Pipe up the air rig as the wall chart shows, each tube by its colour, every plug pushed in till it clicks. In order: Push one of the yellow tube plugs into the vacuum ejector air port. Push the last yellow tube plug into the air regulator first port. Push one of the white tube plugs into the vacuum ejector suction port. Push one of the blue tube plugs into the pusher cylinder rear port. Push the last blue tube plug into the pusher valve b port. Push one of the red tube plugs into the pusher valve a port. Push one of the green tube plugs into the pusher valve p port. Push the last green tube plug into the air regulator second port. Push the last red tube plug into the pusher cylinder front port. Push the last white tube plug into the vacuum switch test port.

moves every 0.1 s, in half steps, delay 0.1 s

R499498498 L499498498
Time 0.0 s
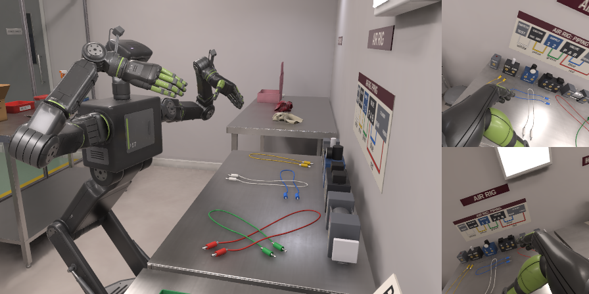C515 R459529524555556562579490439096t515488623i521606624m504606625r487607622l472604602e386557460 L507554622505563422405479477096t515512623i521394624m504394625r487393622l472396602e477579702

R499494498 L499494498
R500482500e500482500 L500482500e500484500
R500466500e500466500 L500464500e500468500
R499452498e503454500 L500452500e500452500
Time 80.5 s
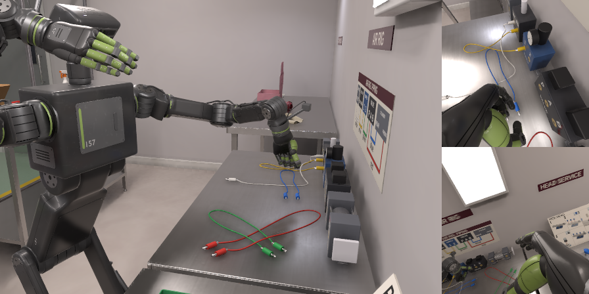C515 R442507448560555557573490433096t515488623i521606624m504606625r487607622l472604602e364535392 L564599535533582453488454412013t517473606i518433608m506457575r490460566l479461560e499565595

hold
hold
hold
hold
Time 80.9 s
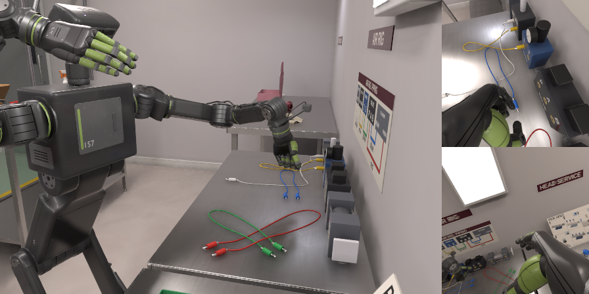C515 R442507448560556557573490433096t515488623i521606624m504606625r487607622l472604602e364535390 L564599535533582452489453412013t517473606i518433608m506457575r490460566l479461560e498565592

hold
hold
hold
hold
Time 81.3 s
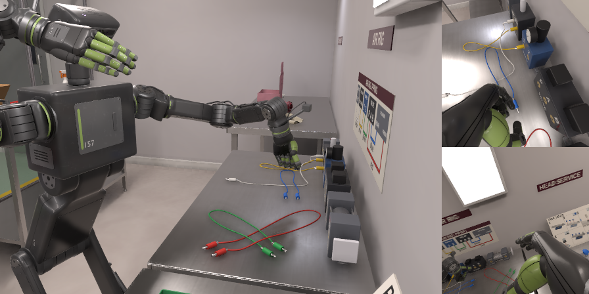C515 R442507447560556557573490433096t515488623i521606624m504606625r487607622l472604602e363535390 L564599534533582452488453412013t517473606i518433608m506457575r490460566l479461560e499565592

hold
L493500514502508499500
L491502523506516498500
L491502529509528495500
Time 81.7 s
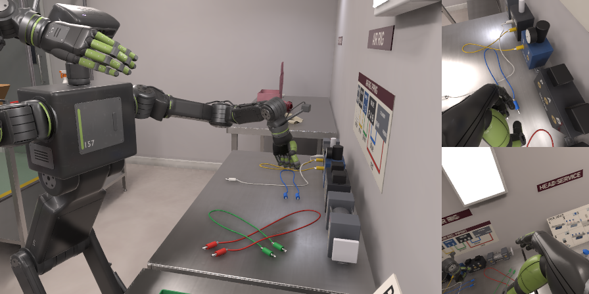C515 R442507447560556557573490433096t515488623i521606624m504606625r487607622l472604602e363535390 L563599536531582452485455412013t517473606i518433608m506457575r490460566l479461560e498564593

L491504529510538494500
L489506528512546492500
L491506526512552490500
L491508526512552487500
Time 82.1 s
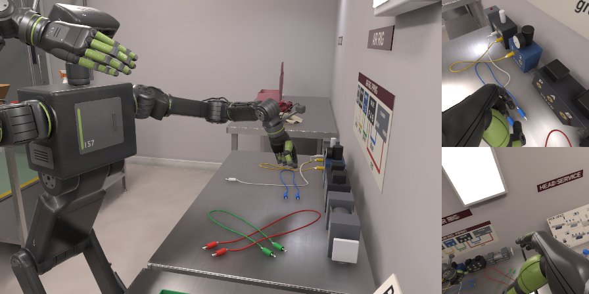C515 R442507447560556557573490433096t515488623i521606624m504606625r487607622l472604602e363535390 L561601542521585451457463417013t517473606i518433608m506457575r490460566l479461560e494563602

L490510525512552487500
L490512522510552487500
L491512521507552486500
L491514521505552485500
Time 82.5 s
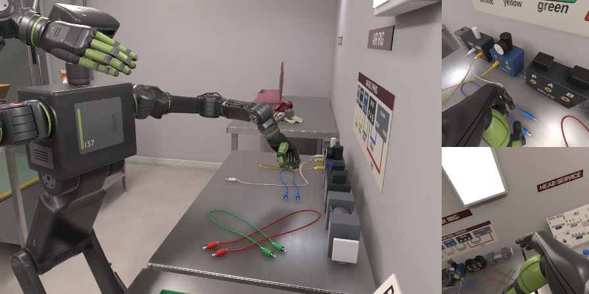C515 R442507447560556557573490433096t515488623i521606624m504606625r487607622l472604602e363535390 L559604547510588453425475439013t517473606i518433608m506457575r490460566l479461560e487559612

L492516518504552483500
L492518515503550482500
L492522512501550483500
L492524509500550484500
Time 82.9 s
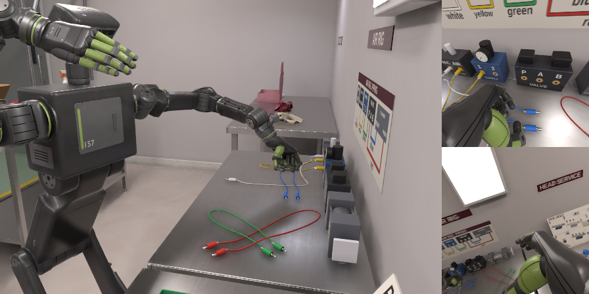C515 R442507447560556557573490433096t515488623i521606624m504606625r487607622l472604602e363535390 L557608551502589454405487472013t517473606i518433608m506457575r490460566l479461560e480554620

L494524508497546484500
L495522504498540486500
L496520501498534489500
L496520498498522491500
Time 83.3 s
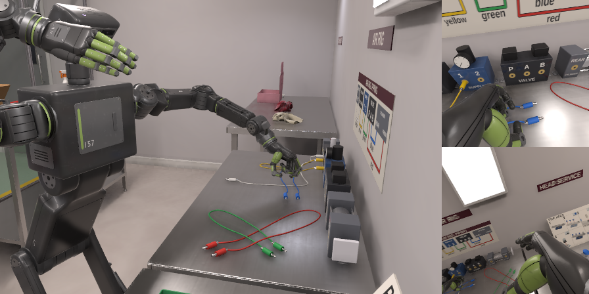C515 R442507447560556557573490433096t515488623i521606624m504606625r487607622l472604602e363535390 L557614552495589454400497504013t517473606i518433608m506457575r490460566l479461560e477552623

L496522498499510496500
L496514498499504498500
hold
hold
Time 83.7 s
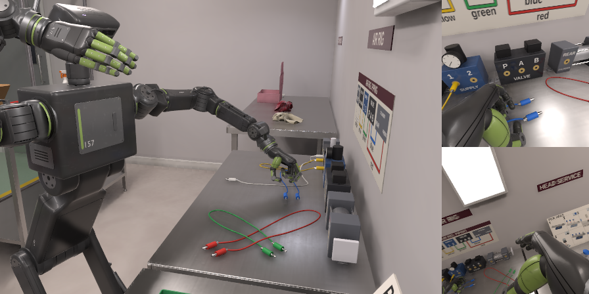C515 R442507447560556557573490433096t515488623i521606624m504606625r487607622l472604602e363535390 L556618552494588453401500512013t517473606i518433608m506457575r490460566l479461560e478553622

hold
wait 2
L497496497
hold
L496496498
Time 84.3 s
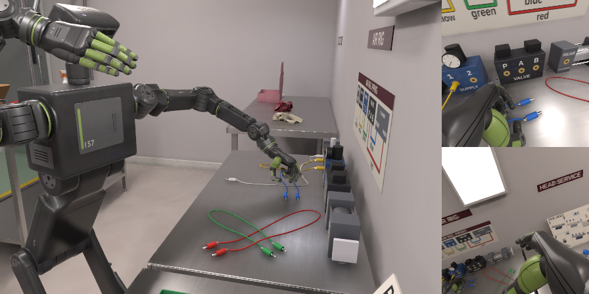C515 R442507447560556557573490433096t515488623i521606624m504606625r487607622l472604602e363535390 L556618552494588453401500512013t517473606i518433608m506457575r490460566l479461560e478553622

hold
hold
L495510485
L494524471
L493536464500498500500
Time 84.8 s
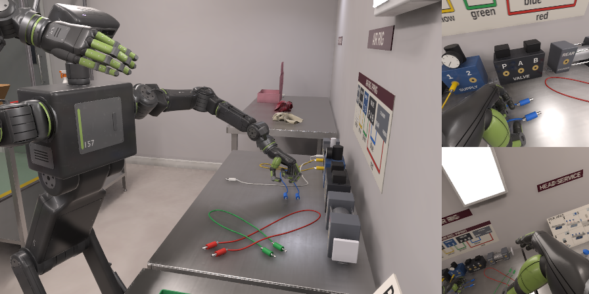C515 R442507447560556557573490433096t515488623i521606624m504606625r487607622l472604602e363535390 L556619551494588453401500512013t517473606i518433608m506457575r490460566l479461560e478554622

L494540468
L495536478502498499500
L497526490e509510489
L496512495
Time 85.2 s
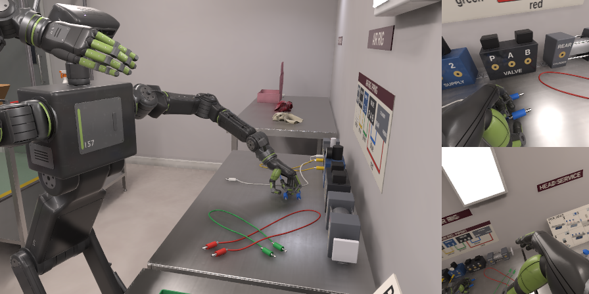C515 R442507447560556557573490433096t515488623i521606624m504606625r487607622l472604602e363535390 L555627544495588454401500511013t517473606i518433608m506457575r490460566l479461560e481560618

hold
hold
hold
Lt500496501i500504501
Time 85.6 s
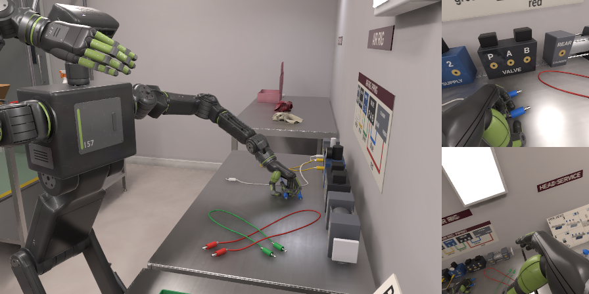C515 R442507447560556557573490433096t515488623i521606624m504606625r487607622l472604602e363535390 L555628544496588454401501511012t517472606i518434607m507457574r490460566l479461560e481560618

hold
Li500505500
L496506501t500497500i501505500
Li500505500
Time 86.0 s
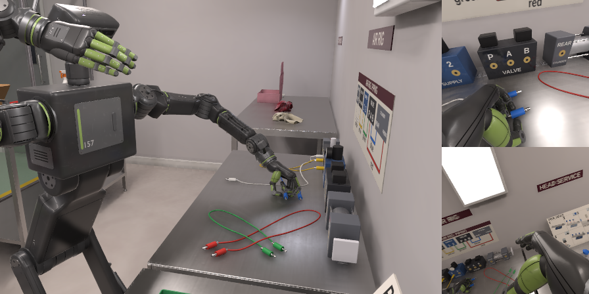C515 R442507447560556557573490433096t515488623i521606624m504606625r487607622l472604602e363535390 L555628544496588454401501511007t518469606i518437608m507457574r490460566l479461560e482560618

Lt499502500i500504500
Lt499499499i500503499
Lt500490495i502510495m500500497r500500498l500500498
Lt502482491i504516490r500500497
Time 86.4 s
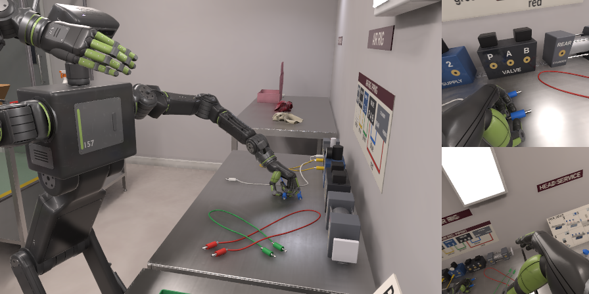C515 R442507447560556557573490433096t515488623i521606624m504606625r487607622l472604602e363535390 L555628544496588453401501511004t518468606i518442607m507457574r490460566l479461560e482560618

Lt502480489i504518489m500500497r500500497l501500497
Lt502480489m500500497r500500497
Lm500500497r500500497l501500497
Lt502480489i504518489m500500497r500500497
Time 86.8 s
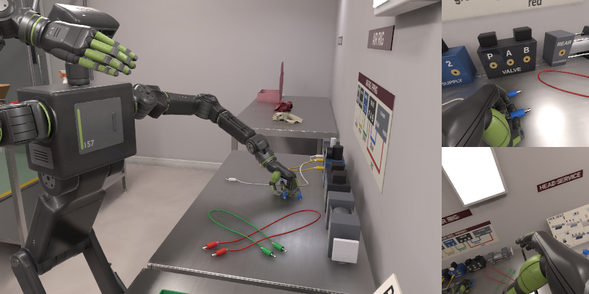C515 R442507447560556557573490433096t515488623i521606624m504606625r487607622l472604602e363535390 L555629544495588454401501511001t518466605i519443606m507457570r490460563l479461557e482560618

Lm500500497r500500497l500500498
Lt502480488i504519488m500500497r500500497l500500498
L497496500
L497480500m500500497r499499498l500499498
